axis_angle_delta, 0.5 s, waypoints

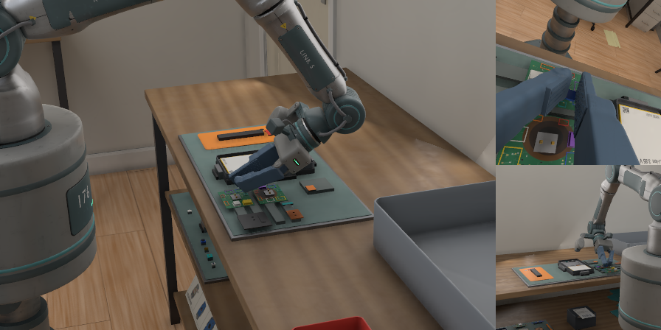R 442 129 49, -83 -6 -55, -20 96 20, 10. Base. Camera 574 -1356 706, -7 92 -39, 100 6 -4

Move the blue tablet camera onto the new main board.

position: 2.0 1.2 0.2; rotation: -0.04 -0.56 -0.83 31.6; gripper: 0.9
base: 0.0 0.0 0.0
